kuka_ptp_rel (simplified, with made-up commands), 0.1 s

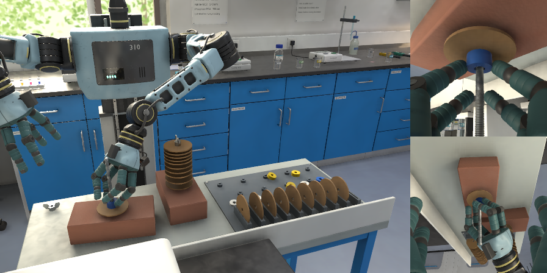R joints 119 56 -116 91 -57 73 38, 522 -232 224, 7 37 -93, -99 17 0, 112, tips 19 -66 131, 19 66 131, -19 66 131, -19 -66 131. L joints 98 9 -118 84 79 -30 -55, 549 -106 89, 38 -48 -79, 79 61 0, 23, tips 19 20 131, 19 -19 131, -19 -13 129, -19 14 129. Torso joints 680. Base. Camera 1255 -88 534, -87 28 -39, 31 95 0

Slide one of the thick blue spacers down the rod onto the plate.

L: GRIP(20.0)
L: SET_thumb({thumb_x 0.0, thumb_y 2.0, thumb_z 0.5})
L: SET_index({index_x 0.0, index_y -3.5, index_z 1.0})
